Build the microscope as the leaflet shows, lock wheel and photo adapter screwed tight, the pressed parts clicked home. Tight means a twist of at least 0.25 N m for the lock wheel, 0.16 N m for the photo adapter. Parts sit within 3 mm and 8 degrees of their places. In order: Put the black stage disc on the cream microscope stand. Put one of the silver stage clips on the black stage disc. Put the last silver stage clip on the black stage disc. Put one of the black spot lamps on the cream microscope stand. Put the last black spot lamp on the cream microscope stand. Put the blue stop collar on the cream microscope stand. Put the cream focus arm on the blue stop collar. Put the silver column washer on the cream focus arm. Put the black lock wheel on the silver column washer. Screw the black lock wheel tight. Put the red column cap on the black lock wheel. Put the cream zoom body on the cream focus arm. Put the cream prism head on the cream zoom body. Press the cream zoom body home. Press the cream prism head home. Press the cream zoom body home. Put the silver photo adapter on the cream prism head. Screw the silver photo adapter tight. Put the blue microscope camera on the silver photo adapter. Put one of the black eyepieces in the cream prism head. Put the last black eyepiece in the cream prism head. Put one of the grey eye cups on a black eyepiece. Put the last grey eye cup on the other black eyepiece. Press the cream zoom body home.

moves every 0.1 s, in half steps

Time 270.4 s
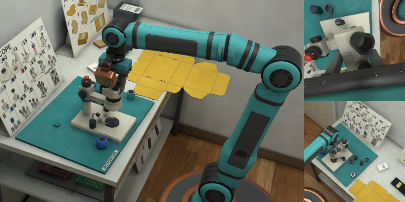C539 R486744564500600500594500466056

R502510499500510500500
R503510501500510500500
R503510501500510500500
R503510501500510500500
hold
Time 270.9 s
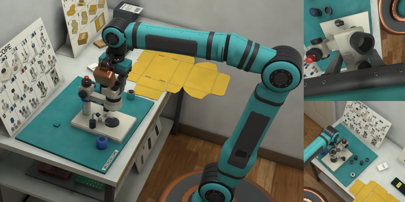C539 R486744564500600500592500462056

R502510499500506500500
hold
hold
hold
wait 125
R502510499500504500500
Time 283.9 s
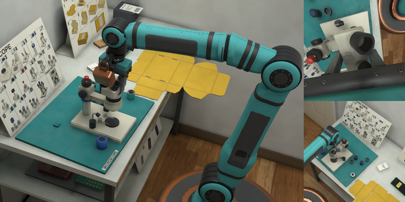C539 R486744564500600500592500460056

R502510499500506500500
R502510499500508500500
R502510499500508500500
R502510499500508500500
R502510499500510500500
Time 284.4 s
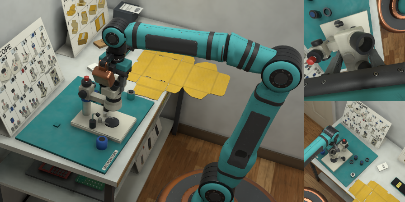C539 R486744564500600500590500457056

R502510499500510500500
R502510499500510500500
hold
hold
R502510499500506500500
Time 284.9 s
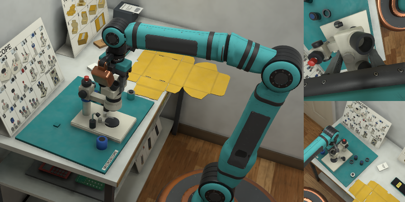C539 R486744564500600500589500454056

hold
hold
R502510499500504500500
R502510499500506500500
R500510500500508500500
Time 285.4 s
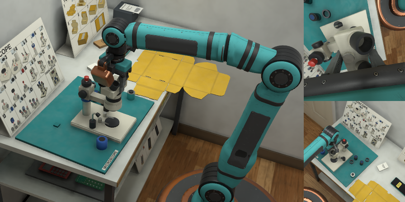C539 R486744564500600500588500452056

R500510500500508500500
R500510500500508500500
R501510502500508500500
R501510502500510500500
hold
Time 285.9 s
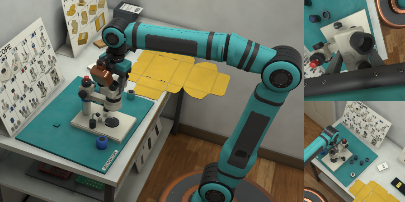C539 R486744564500600500586500448056

R503510501500510500500
hold
R503510501500508500500
R503510501500508500500
R503510501500510500500
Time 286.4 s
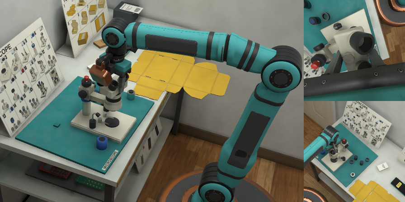C539 R486744564500600500584500445056

R502510499500510500500
R502510499500510500500
hold
R502510499500508500500
R503510500500508500500
